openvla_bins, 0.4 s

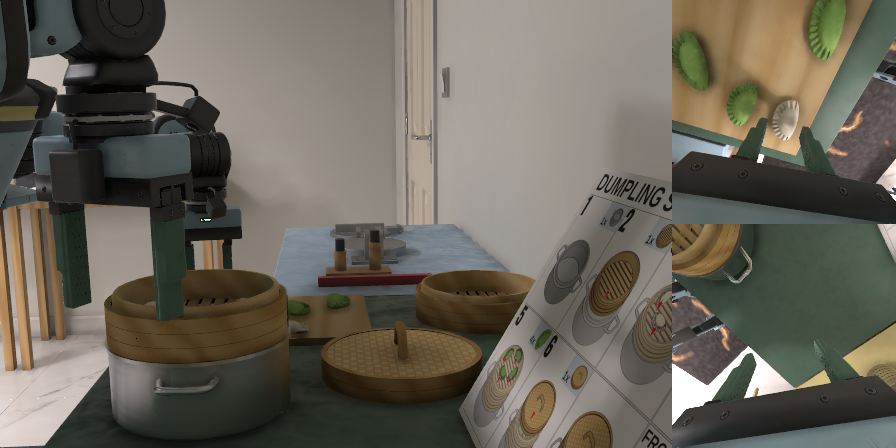R -162 55 571, 2 99 16, 89 5 -45, 81. L -206 95 1231, 3 99 15, -99 5 -13, 46. Base. Camera 335, -2 -99 -15

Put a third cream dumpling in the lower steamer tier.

128 128 128 128 128 128 188 127 148 131 127 127 128 106 128 128 128
